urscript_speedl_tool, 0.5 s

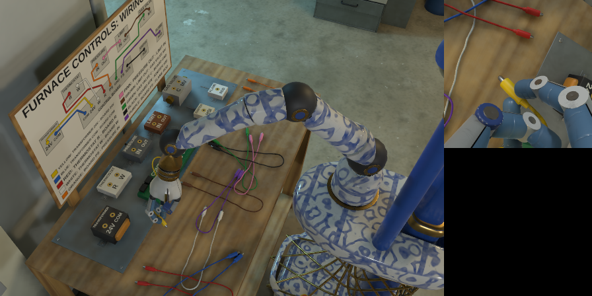R -167 1084 631, -19 92 -34, -90 -3 42, 17, tips 0 28 102, 10 -1 143, -11 -1 143. Base. Camera 2071, 1 77 63, 100 -1 0

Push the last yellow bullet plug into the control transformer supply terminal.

speedl(in_tool([0.041, 0.177, 0.037, -0.98, -0.11, -0.74]), a=5)
rq_move(251)
set_thumb([0.000, 0.000, 0.000])
set_index([0.000, 0.000, 0.000])
set_middle([0.000, 0.000, 0.000])
set_base([0.000, 0.000, 0.000])
